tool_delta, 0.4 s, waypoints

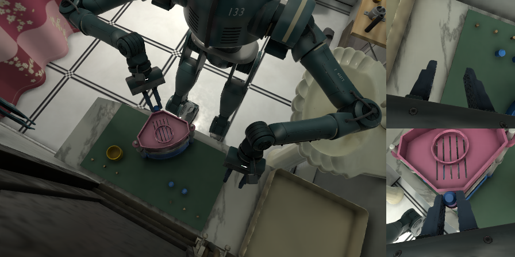R -102 710 341, 28 78 -56, -90 0 -45, 18. L 156 744 98, -18 88 -44, -93 0 37, 40. Base. Camera 899, 3 94 35, 100 -3 0

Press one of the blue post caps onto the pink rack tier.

R500500501500497500510 L501500501500500500500 B500500500
